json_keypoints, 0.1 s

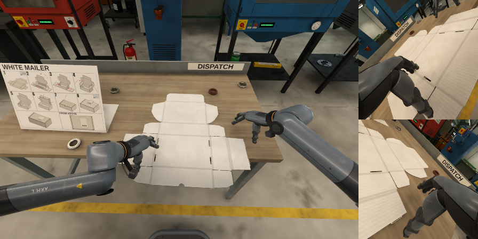R 540 -294 845, 1 7 -100, 87 50 4, 96, tips 17 -13 122, 29 106 123, 6 107 125, -18 107 121. L 413 131 845, 3 -5 -100, -88 48 -5, 96, tips 17 13 122, 29 -106 123, 6 -107 125, -18 -107 121. Base. Head 0 50. Camera 127 0 1414, 64 0 -77, 0 -100 0
{"right": {"points": [538.4, -302.3, 964.3, 489.2, -322.4, 842.1, 589.8, -264.9, 847.1], "thumb": [16.8, -12.9, 121.9], "index": [29.1, 106.2, 123.4], "middle": [5.6, 106.9, 124.8], "ring": [-18.0, 106.8, 121.1]}, "left": {"points": [409.4, 136.3, 964.8, 361.6, 158.3, 842.3, 463.5, 103.0, 847.6], "thumb": [16.8, 12.9, 121.9], "index": [29.1, -106.2, 123.4], "middle": [5.6, -107.2, 125.0], "ring": [-18.0, -107.0, 121.0]}, "base": [0.0, 0.0, 0.000], "head": [0.000, 0.872]}

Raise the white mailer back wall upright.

{"right": {"points": [549.7, -318.6, 963.8, 509.2, -342.2, 839.0, 599.9, -270.7, 850.0], "thumb": [16.8, -12.7, 121.9], "index": [29.1, 105.9, 123.5], "middle": [5.6, 106.6, 124.8]}, "left": {"points": [382.6, 123.4, 963.5, 341.7, 146.8, 838.8, 436.6, 81.0, 849.2], "thumb": [16.8, 12.6, 122.0], "index": [29.1, -106.0, 123.5], "middle": [5.6, -106.9, 125.0]}}
